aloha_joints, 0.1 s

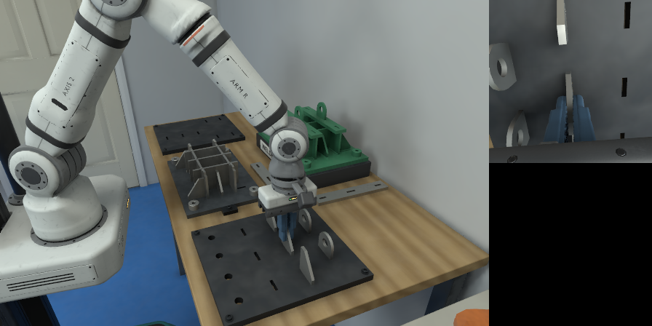R joints 19 31 110 0 39 63, 533 -164 37, 0 0 -100, -99 -14 0, 6. Torso joints 484. Base. Camera 337 -709 527, 17 86 -48, 98 -22 -3
[0.333, 0.535, 1.924, -0.002, 0.679, 1.102, 0.05, 0.484, 0.000, 0.000, 0.000]

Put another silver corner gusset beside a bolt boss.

[0.333, 0.525, 1.922, -0.002, 0.691, 1.103, 0.00, 0.484, 0.000, 0.000, 0.000]
